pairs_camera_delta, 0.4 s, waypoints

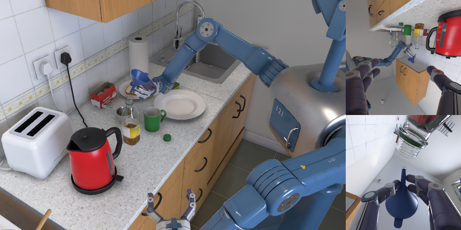R -148 -112 1209, -45 13 -88, 62 76 -21, 12, tips 0 -14 145, 12 13 147, -12 16 146. L -8 247 928, -9 -61 79, -100 1 -10, 100, tips 0 60 145, 12 -58 146, -12 -58 146. Camera 942, 4 -79 -61

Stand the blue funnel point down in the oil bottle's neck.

R: position x=-16 y=-3 z=+18 rotation rx=+3.8 ry=+8.9 rz=-23.0 grip=-12 thumb thumb_x=+0 thumb_y=+4 thumb_z=-1 index index_x=+0 index_y=-2 index_z=-1 middle middle_x=+0 middle_y=-2 middle_z=-1 | L: position x=+0 y=+0 z=+0 grip=+1 index index_x=+0 index_y=+0 index_z=+0 middle middle_x=+0 middle_y=+0 middle_z=+0
